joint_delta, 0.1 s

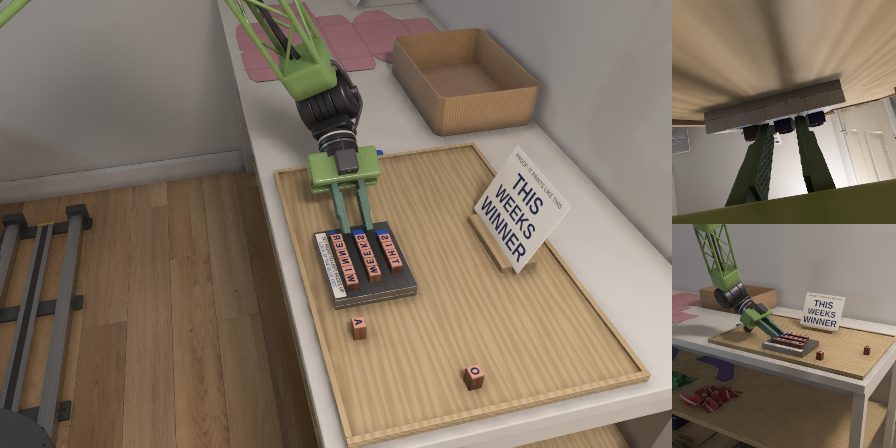R joints -16 53 99 -65 69 -29, 875 19 38, 5 -86 -51, 100 6 0, 25. Torso joints 607. Camera 725 -653 651, 13 75 -65, 98 -17 -1

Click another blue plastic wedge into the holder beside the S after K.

R499495498504501493500
